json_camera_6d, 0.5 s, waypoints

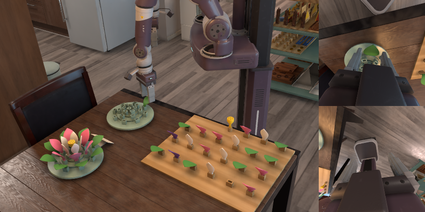R -23 -329 1734, 7 84 54, 1 -54 84, 94. L -51 -43 1543, 9 85 52, 49 42 -77, 58. Base. Camera 872, -7 -84 -54
{"right": {"position": [-0.023, -0.329, 1.734], "rotation": [-0.997, 0.058, 0.048, 0.009, -0.544, 0.839], "gripper": 0.094}, "left": {"position": [-0.051, -0.043, 1.543], "rotation": [0.868, -0.323, 0.377, 0.488, 0.415, -0.768], "gripper": 0.058}, "base": [0.000, 0.000, 0.000]}

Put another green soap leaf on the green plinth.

{"right": {"position": [-0.022, -0.329, 1.734], "rotation": [-0.997, 0.056, 0.047, 0.009, -0.544, 0.839], "gripper": 0.094}, "left": {"position": [-0.026, -0.054, 1.460], "rotation": [0.614, -0.469, 0.635, 0.783, 0.259, -0.565], "gripper": 0.062}, "base": [0.000, 0.000, 0.000]}
